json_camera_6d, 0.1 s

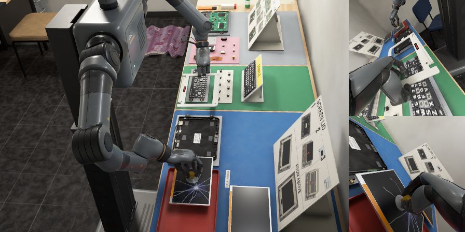R 62 210 1504, 35 81 47, 92 -39 0, 12, tips 17 31 123, 25 58 124, 6 61 125, -13 42 57. L 132 -198 2008, 8 77 63, -6 -63 77, 6, tips 17 -30 107, 25 -60 109, 6 -44 68, -13 -41 60. Base. Camera 1999, -8 -77 -63
{"right": {"position": [0.062, 0.210, 1.504], "rotation": [-0.180, -0.433, 0.883, 0.921, -0.391, -0.004], "gripper": 0.012, "thumb": [0.017, 0.031, 0.123], "index": [0.025, 0.058, 0.124], "middle": [0.006, 0.061, 0.125], "ring": [-0.013, 0.042, 0.057]}, "left": {"position": [0.132, -0.198, 2.008], "rotation": [-0.994, 0.105, 0.002, -0.065, -0.631, 0.773], "gripper": 0.006, "thumb": [0.017, -0.030, 0.107], "index": [0.025, -0.060, 0.109], "middle": [0.006, -0.044, 0.068], "ring": [-0.013, -0.041, 0.060]}, "base": [0.000, 0.000, 0.000]}

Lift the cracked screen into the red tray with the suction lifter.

{"right": {"position": [0.058, 0.243, 1.465], "rotation": [-0.183, -0.429, 0.885, 0.919, -0.395, -0.002], "gripper": 0.000, "thumb": [0.022, 0.066, 0.106], "index": [0.024, 0.041, 0.117], "middle": [0.006, 0.042, 0.115], "ring": [-0.013, 0.042, 0.057]}, "left": {"position": [0.132, -0.199, 2.009], "rotation": [-0.994, 0.105, 0.002, -0.065, -0.629, 0.774], "gripper": 0.000, "thumb": [0.019, -0.033, 0.107], "index": [0.025, -0.055, 0.106], "middle": [0.006, -0.044, 0.068], "ring": [-0.013, -0.041, 0.061]}, "base": [0.000, 0.000, 0.000]}
